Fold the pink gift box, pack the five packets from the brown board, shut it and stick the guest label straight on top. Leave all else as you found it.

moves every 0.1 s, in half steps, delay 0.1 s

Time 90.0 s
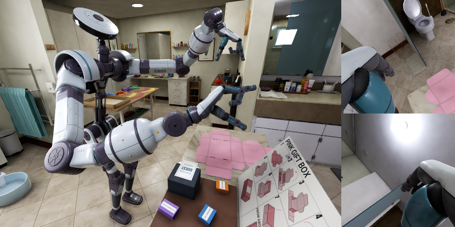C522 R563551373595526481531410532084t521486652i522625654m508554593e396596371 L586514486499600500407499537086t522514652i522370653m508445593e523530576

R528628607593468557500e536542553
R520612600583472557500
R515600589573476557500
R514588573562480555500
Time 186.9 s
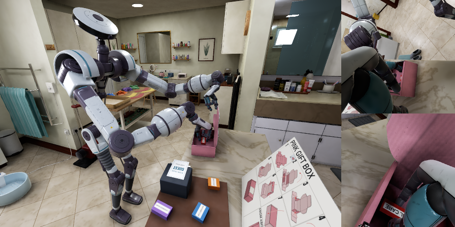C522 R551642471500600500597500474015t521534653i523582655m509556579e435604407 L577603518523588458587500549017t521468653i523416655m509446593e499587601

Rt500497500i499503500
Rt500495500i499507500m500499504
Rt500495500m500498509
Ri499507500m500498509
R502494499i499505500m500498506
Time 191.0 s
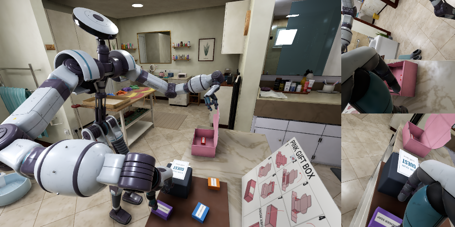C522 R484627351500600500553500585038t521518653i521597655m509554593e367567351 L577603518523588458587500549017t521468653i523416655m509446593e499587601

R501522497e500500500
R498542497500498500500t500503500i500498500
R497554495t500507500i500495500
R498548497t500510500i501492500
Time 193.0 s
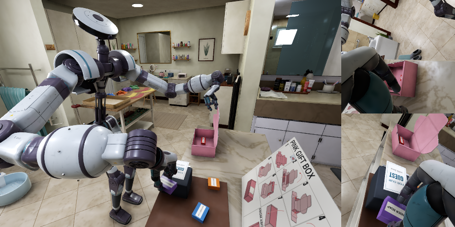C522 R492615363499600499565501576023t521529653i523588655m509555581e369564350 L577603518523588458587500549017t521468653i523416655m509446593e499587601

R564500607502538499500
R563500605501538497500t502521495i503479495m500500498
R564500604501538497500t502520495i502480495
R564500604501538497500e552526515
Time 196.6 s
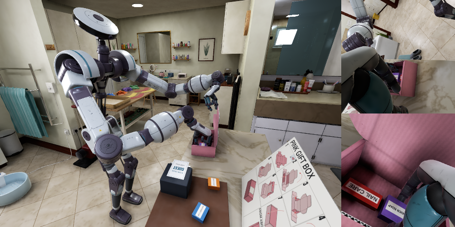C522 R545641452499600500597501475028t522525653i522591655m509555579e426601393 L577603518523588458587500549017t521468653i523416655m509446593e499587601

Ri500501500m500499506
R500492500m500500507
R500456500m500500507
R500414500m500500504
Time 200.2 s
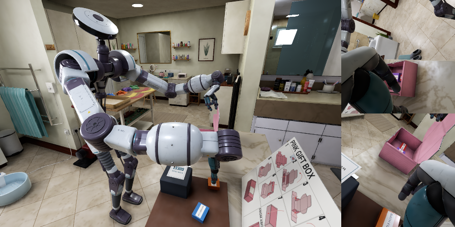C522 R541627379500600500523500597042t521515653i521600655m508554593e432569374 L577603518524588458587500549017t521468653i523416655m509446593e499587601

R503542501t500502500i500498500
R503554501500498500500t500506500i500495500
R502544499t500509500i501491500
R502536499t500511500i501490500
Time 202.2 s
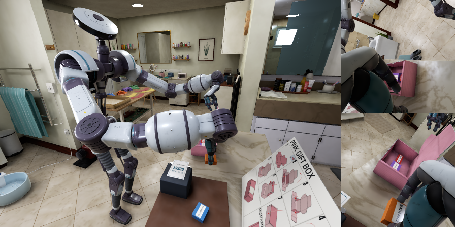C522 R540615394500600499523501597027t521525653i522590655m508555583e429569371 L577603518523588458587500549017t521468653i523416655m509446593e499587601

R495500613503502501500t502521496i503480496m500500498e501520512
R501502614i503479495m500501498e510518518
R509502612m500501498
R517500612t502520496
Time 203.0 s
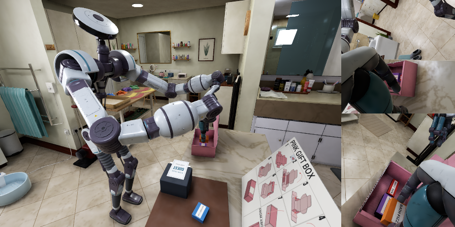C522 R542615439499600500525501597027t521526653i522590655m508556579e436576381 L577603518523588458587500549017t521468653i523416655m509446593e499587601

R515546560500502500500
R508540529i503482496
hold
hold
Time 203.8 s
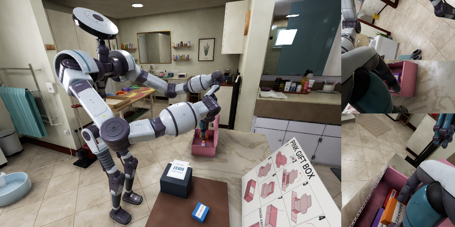C522 R545622452499600500526500597027t521526653i522590655m508556579e440580387 L577603518523588458587500549017t521468653i523416655m509446593e499587600

R504548499
R504564499
R504556499
R503546501
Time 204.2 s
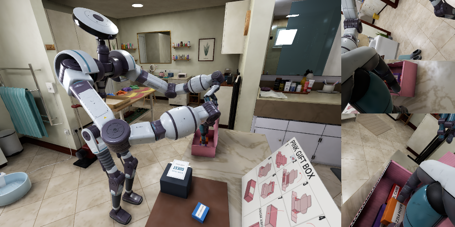C522 R546629452499600500526501597027t521526653i522590655m508556579e440583389 L577603518523588458587500549017t521468653i523416655m509446593e499587601

R500534500t501514497i501486497
R500516500t500505499i500495499
Rt500499500i500501500
hold
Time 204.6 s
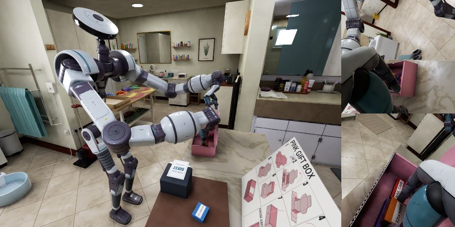C522 R547636452499600500526500597028t521525653i522590654m508556579e439585391 L577603518524588458587500549017t521468653i523416655m509446593e499587601

Ri500501500
Rt501500500i500501500
Rt500498500i500503500
Rt500496500i500503500
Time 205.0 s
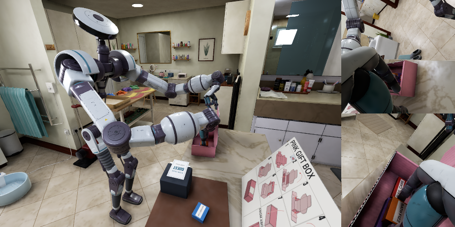C522 R547637452499600500526500597031t521523653i522592654m508556579e439586391 L577603518523588458587500549017t521468653i523416655m509446593e499587601

Rt500497500
Rm500499506
R500492500m500500507
R500454500t500501500m500500507
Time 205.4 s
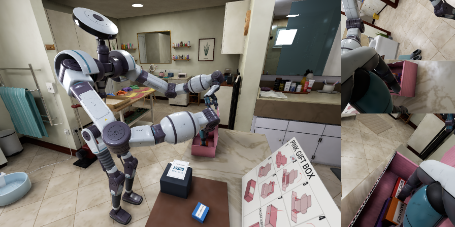C522 R546637452499600500526500597035t521520653i522595654m508555583e439585391 L577603518523588458587500549017t521468653i523416655m509446593e499587601

R499412496500502500500t500499500i499501500m500500507e506464477
R491394477500510500500m500499506e494456460
R481410455500520500500t500499500
R472444432501530502500m500500502
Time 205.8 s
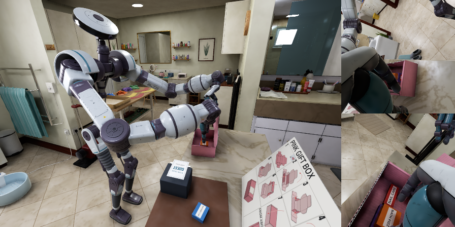C522 R546623451500600499528501596035t521520653i521596654m508555591e440580387 L577603518524588458587500549017t521468653i523416655m509446593e499587601

R468474418503536501500
R465496410503540501500m500500501
R465500410500542500500
R468498411500542500500
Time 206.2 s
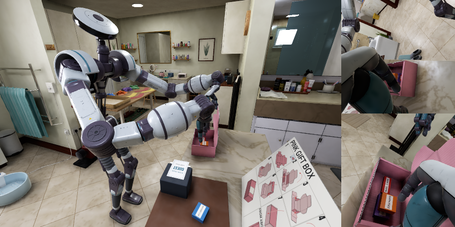C522 R539615433500600500553500585035t522520653i521596654m508554593e423578372 L577603518523588458587500549017t521468653i523416655m509446593e499587601

R470500411500540500500e427488453
R475502411500540500500
R481500409500540500500
R484502406500540500500
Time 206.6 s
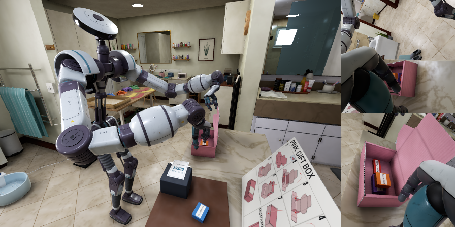C522 R534615415500600500575500566035t522520653i521596654m508554593e409576364 L577603518524588458587500549017t521468653i523416655m509446593e499587601

R487504407500540500500
R491498406499540498500
R494500407498540501500
R496500406498540501500
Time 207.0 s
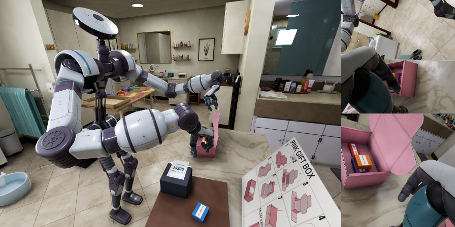C522 R532615399500600501589500546035t522520653i521596654m508554593e401575360 L577603518524588458587500549017t521468653i523416655m509446593e499587601

R496500406499540498500
R496500406499540498500e469484483
R494502407499540498500
R496500406498542501500
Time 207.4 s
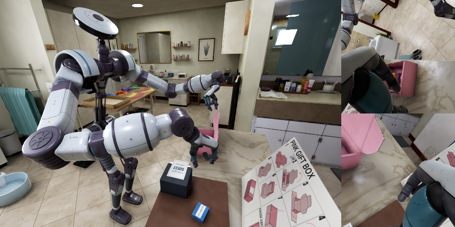C522 R531615380500600501598500520035t522520653i521596654m508554593e395573357 L577603518523588458587500549017t521468653i523416655m509446593e499587601

R496502406498542501500
R496500406497540499500
R495500404497540499500
R496500406499540498500
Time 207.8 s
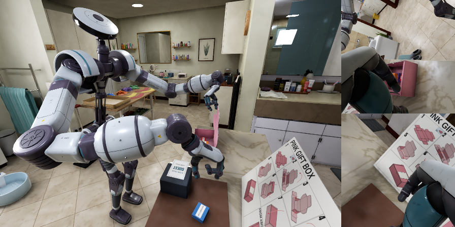C522 R530615358499600500599501488035t522520653i521596654m508554593e391571355 L577603518523588458587500549017t521468653i523416655m509446593e499587601

R496500406500540500500
R495502409498540501500
R497502407498540501500e508492497
R497502407497542499500e512492499
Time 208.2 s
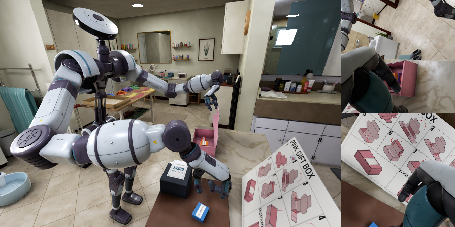C522 R529615342499600501593501464035t522520653i521596654m508554593e391570355 L577603518524588458587500549017t521468653i523416655m509446593e499587601

R496502406497542499500e516494501
R496512410497540499500e521500505
R497532415498536501500
R498564438498526501500
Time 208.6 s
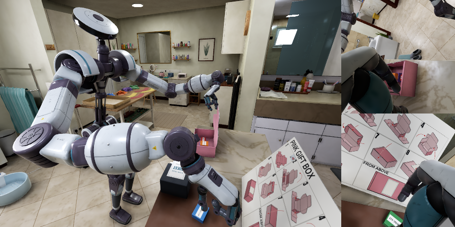C522 R528615323500600501580500440035t522520653i521596654m508554593e394569355 L577603518524588458587500549017t521468653i523416655m509446593e499587601

R499576464497516499500
R499560488
R499526498
R501500502497500499500
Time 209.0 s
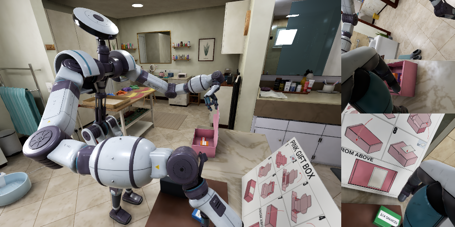C522 R527628314500600501571501429035t522520653i521596654m508554593e397573358 L577603518523588458587500549017t521468653i523416655m509446593e499587601

hold
hold
R502532499
R501560497500498500500t500502500i500498500
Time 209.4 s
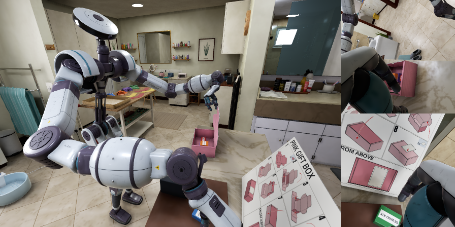C522 R527628314500600500571500429035t522520653i521596654m508554593e397573358 L577603518523588458587500549017t521468653i523416655m509446593e499587601

R499572498t500505500i501495500
R502550499t500508500i501492500
R502524499t500510500i501490500
Rt500502500i500497500
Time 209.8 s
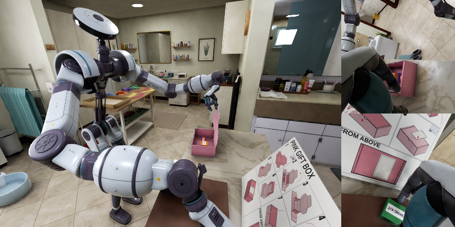C522 R528640313500600500571500430026t522526653i522590655m508554593e398578360 L577603518524588458587500549017t521468653i523416655m509446593e499587601

Rt500510498i501490498m500500497
Rt502519495i503481495m500499496
Rt502524494i504477494m500500496
R500494500m500500496
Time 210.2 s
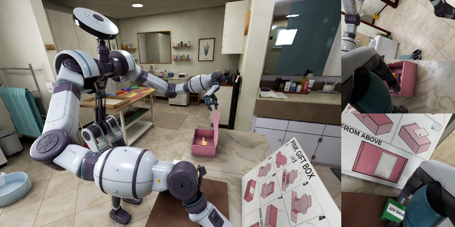C522 R528640314500600500571500430020t522530652i523586654m509554590e398578360 L577603518523588458587500549017t521468653i523416655m509446593e499587601

R500456500t502523494i503476493m500500496e496476488
R499412503t502524494m500500496
R501380509500498500500m500500496
R499390527
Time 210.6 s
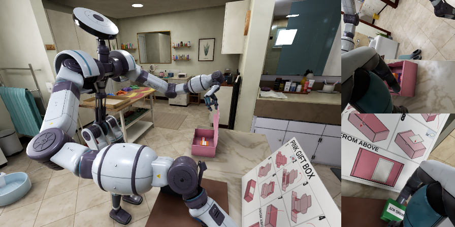C522 R528629314500600499571499430020t521530653i523586654m509554584e396572357 L577603518524588458587500549017t521468653i523416655m509446593e499586600

R502422559501494502500m500500496
R505452589501492502500
R507482612501488502500e492504498
R507494616501488502500m500502498e494508502
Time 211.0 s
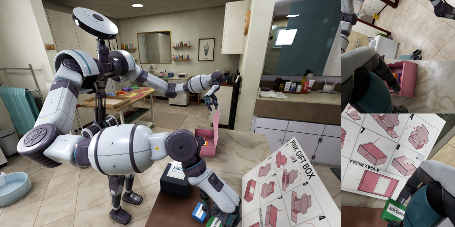C522 R528615327500600500574500433020t521530653i523586654m509554580e394571356 L577603518523588458587500549017t521468653i523416655m509446593e499587601

R507498619501488502500e498512504
R507500619501490502500e506516508
R505502620501490502500e510516510
R507502619503488501500
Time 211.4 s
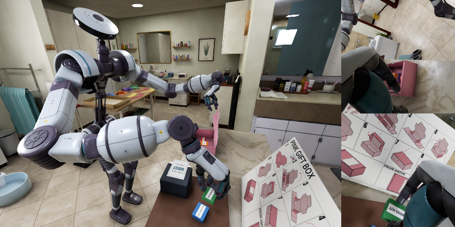C522 R529615350500600499579500439021t521530653i523586654m509556579e395573357 L577603518523588458587500549017t521468653i523416655m509446593e499587601

R507500619503488501500
R506502618501488502500
R506500618500490500500
R506500618500490500500e529516517
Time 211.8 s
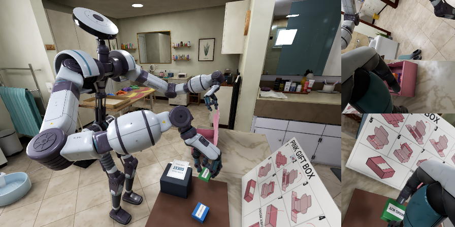C522 R530615374500600499584500445021t521530653i523586654m509556578e398578361 L577603518523588458587500549017t521468653i523416655m509446593e499587601

R506500618501488502500
R506500618501488502500
R508500618501490502500
R510500617500490500500
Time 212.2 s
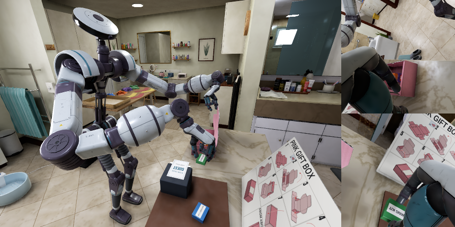C522 R531615398500600500588500452021t521530653i523586654m509556578e406582366 L577603518523588458587500549017t521468653i523416655m509446593e499587601

R517500617500488500500e551518535
R521500615501488502500e558514538
R528500614501488502500e564516543
R529502613501488502500e567518551
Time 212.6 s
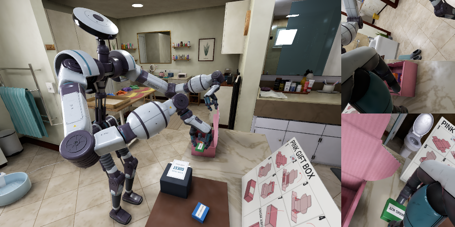C522 R534615418500600499591500458021t521530653i523586654m509556578e414585371 L577603518524588458587500549017t521468653i523416655m509446593e499587601

R537500613500490500500e567516556
R538496612500490500500e570510559
R538500612502490499500e568510560
R537502610502488499500e565510562
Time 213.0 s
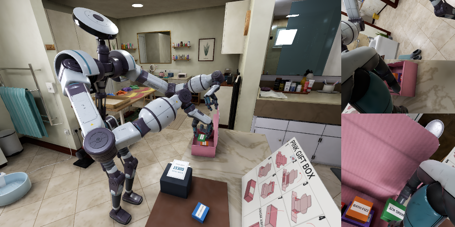C522 R542615443499600500594501465021t521530653i523586654m509556578e431588385 L577603518524588458587500549017t521468653i523416655m509446593e499587601

R540500608500488500500e564506565
R538504608500488500500e561504567
R530528589500492500500e541512557
R521548563501494497500
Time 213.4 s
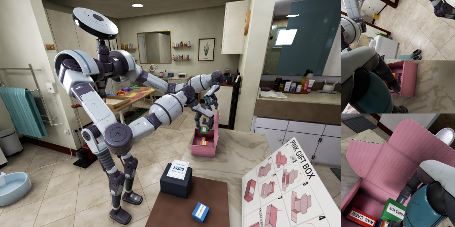C522 R549616465499600500596501473021t521530653i523586654m509556578e443589398 L577603518523588458587500549017t521468653i523416655m509446593e499587600

R512538531
hold
R499500498
hold
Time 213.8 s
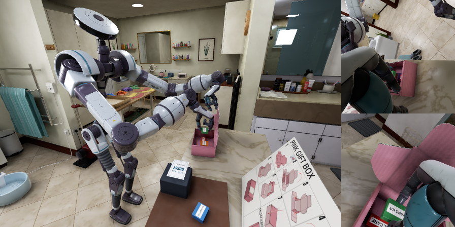C522 R552621471500600500597500475021t521530653i523586654m509556578e443592401 L577603518524588458587500549017t521468653i523416655m509446593e499587601

hold
hold
R500528500
R500556500t504524494i504477494
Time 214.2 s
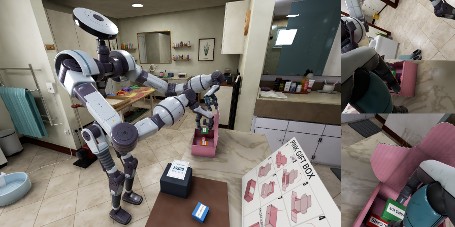C522 R551622471500600500597500475021t521530653i523586654m509556578e443592401 L577603518523588458587500549017t521468653i523416655m509446593e499587601

R498576501
R500568500e486520507
R500552500
R500536500t502518496i502482496
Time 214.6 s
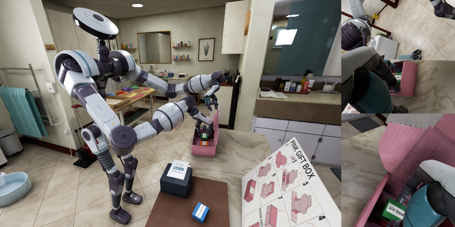C522 R551635471500600500597500475020t523531653i523586654m509556578e439597403 L577603518524588458587500549017t521468653i523416655m509446593e499587601

R500520500500500500500t500506499i500494499
Rt500499500i500500499
Ri500501500
hold
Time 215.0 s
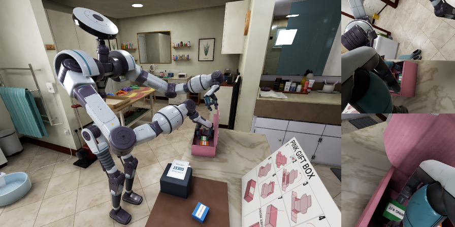C522 R551638471500600500597500475022t522529653i523587654m509556578e439598403 L577603518524588458587500549017t521468653i523416655m509446593e499587601

Rt500499500i501500500
Rt500497500i500502500
hold
hold
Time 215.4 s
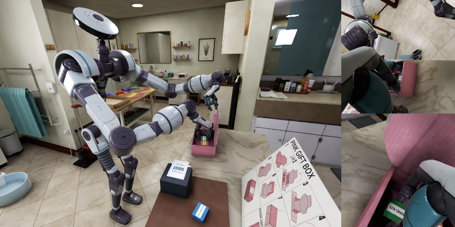C522 R552639471500600500597500475025t522527653i523589654m509556578e439598403 L577603518523588458587500549017t521468653i523416655m509446593e499587601

Rt500498500m500499506
R500492500t499499500i499501500m500500507
R500454500t499499500m500500507
R499410498t499498500i499502500m500500507
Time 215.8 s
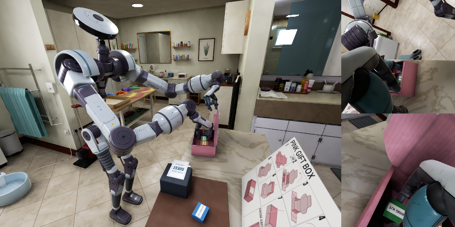C522 R551638471500600500597500475028t522525653i522591654m509556584e439598403 L577603518523588458587500549017t521468653i523416655m509446593e499587601

R493388486500502500500t500494500i500505500m500499506e520456476
R482398466t500494500i500506500m500500503
R466432433498506501500m500499503
R454464408499508503500
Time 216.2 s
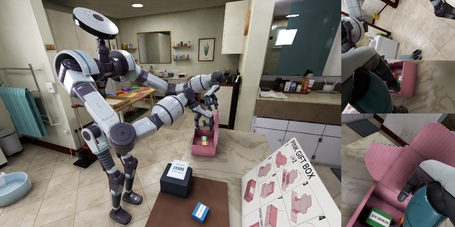C522 R549618467500600500596500474036t521520653i522596654m509555591e441591399 L577603518523588458587500549017t521468653i523416655m509446593e499587601

R446492394501510502500e433494427
R445496392501510502500e427492426
R445500392500510500500e424490428
R445502395499510503500e421490435
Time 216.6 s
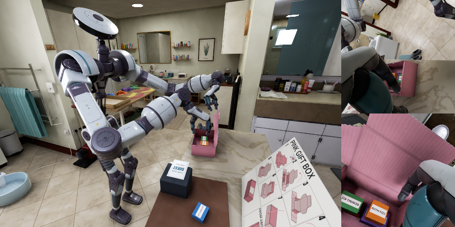C522 R539615446500600500594500467037t521519653i522597654m509554593e430589385 L577603518524588458587500549017t521468653i523416655m509446593e499587601

R446502394499510503500e421486438
R450498391500510500500e420482441
R453502389500510500500e421480445
R461500386500510500500e424476450
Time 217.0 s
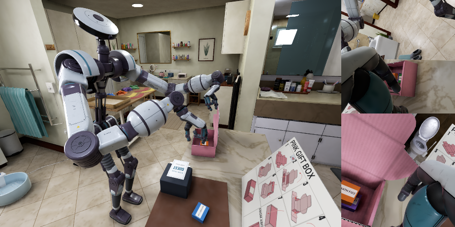C522 R527615422500600500592500460037t521519653i522597654m509554593e409586370 L577603518523588458587500549017t521468653i523416655m509446593e499587601

R472494386501510502500
R478498384499510503500
R487498383498510501500
R493496381500510500500e454470469
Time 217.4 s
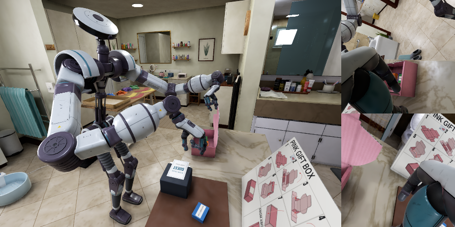C522 R523614402499600500589501455037t521519653i522597654m509554593e400582363 L577603518523588458587500549017t521468653i523416655m509446593e499587601

R496496381500510500500e459468472
R498496380500510500500e464472476
R499494382500510500500e469476480
R498496380500510500500e473478482
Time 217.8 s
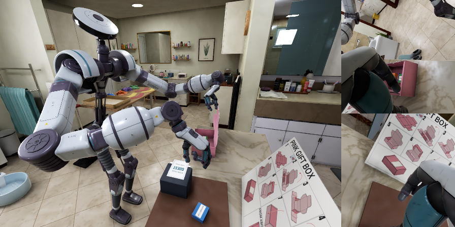C522 R522613378499600500586501449037t521519653i522597654m509554593e391576358 L577603518524588458587500549017t521468653i523416655m509446593e499587601

R498494380499510498500e475478485
R498498385499510498500e479480488
R496520403499508498500
R497546425499506498500
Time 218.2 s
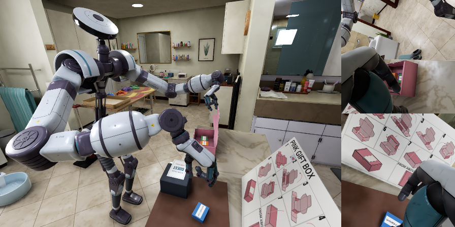C522 R521614352499600500582501443037t521519653i522597654m509554593e386571354 L577603518523588458587500549017t521468653i523416655m509446593e499587601

R499572457
R501580484
R501560502
R499524503
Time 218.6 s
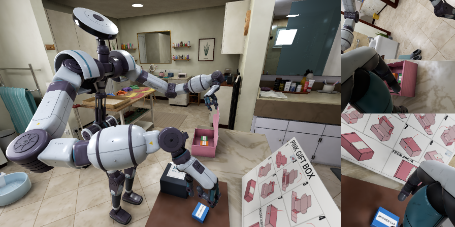C522 R521627347499600501581501442037t521519653i522597654m509554593e385574356 L577603518523588458587500549017t521468653i523416655m509446593e499587601

hold
hold
hold
R500522500
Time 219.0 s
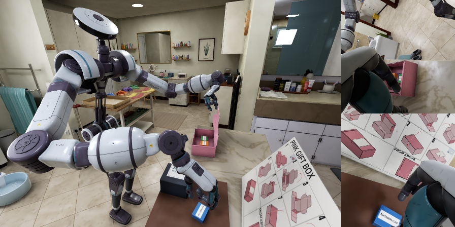C522 R521628347500600500581500442037t521519653i522597654m509554593e385576356 L577603518523588458587500549017t521468653i523416655m509446593e499587601

R502542499t500503500i500499500
R500554500t500506500i500495500
R500546500t500509500i500492500
R500538500t500509500i501490500e501506504
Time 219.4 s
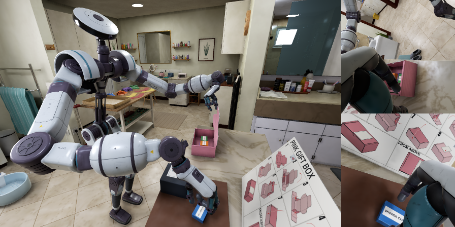C522 R521635347500600500581500442031t521523653i522594654m509554593e385578357 L577603518523588458587500549017t521468653i523416655m509446593e499587601

R498530501t500502500i500498500
R500514500t501509498i501491498m500500497
Rt501519496i502482496m500499496
Rt502524494i503476494m500500496
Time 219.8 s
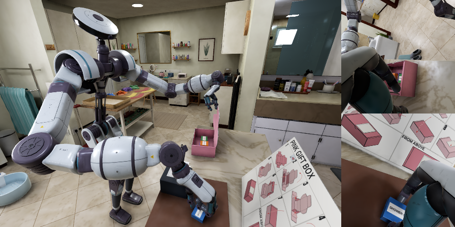C522 R521640347500600500581500442023t522528653i522589654m509554591e385579358 L577603518523588458587500549017t521468653i523416655m509446593e499587601

Rm500500496
Rt503525494i504476494m500500496
R500494500m500500496
R502454499m500500496
